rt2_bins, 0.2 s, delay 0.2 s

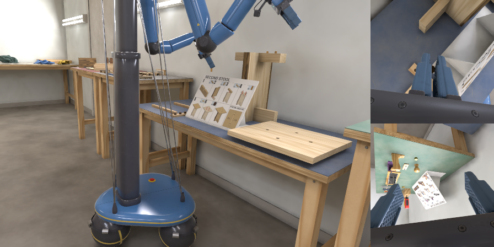R 394 -576 1221, 46 -49 -74, 71 70 -2, 94. L 497 137 1017, 35 -42 -83, -73 -68 4, 10. Base. Camera -505 -1345 1089, 47 85 -26, 88 -47 4

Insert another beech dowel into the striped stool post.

0 128 128 128 128 128 128 0 136 94 151 129 130 115 255 128 128 128
